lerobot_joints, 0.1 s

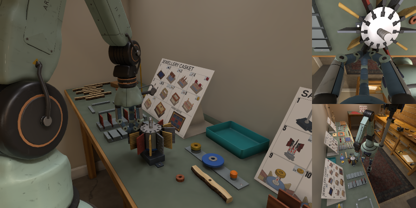R joints 16 14 129 4 30 156, 334 -104 121, 0 0 -100, -100 -6 0, 0, tips 0 -10 146, 5 4 144, -5 4 146. Torso joints 274. Base. Camera -334 -258 455, 93 9 -34, 9 -100 -3
{"j1.pos": 16.5, "j2.pos": 13.7, "j3.pos": 129.2, "j4.pos": 4.4, "j5.pos": 29.6, "j6.pos": 156.2, "grip.pos": 0, "thumb_x.pos": 0.0, "thumb_y.pos": -10.1, "thumb_z.pos": 146.0, "index_x.pos": 5.4, "index_y.pos": 4.1, "index_z.pos": 144.4, "middle_x.pos": -5.2, "middle_y.pos": 4.0, "middle_z.pos": 145.8, "t1.pos": 274.1, "forward.pos": 0.0, "left.pos": 0.0, "turn_left.pos": 0.0}

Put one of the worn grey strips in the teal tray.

{"j1.pos": 16.5, "j2.pos": 11.8, "j3.pos": 128.8, "j4.pos": 4.1, "j5.pos": 31.9, "j6.pos": 156.5, "grip.pos": 12, "thumb_x.pos": 0.0, "thumb_y.pos": 10.5, "thumb_z.pos": 133.4, "index_x.pos": -16.3, "index_y.pos": -9.5, "index_z.pos": 127.3, "middle_x.pos": 17.3, "middle_y.pos": -10.8, "middle_z.pos": 127.4, "t1.pos": 274.1, "forward.pos": -0.2, "left.pos": -0.1, "turn_left.pos": 0.0}
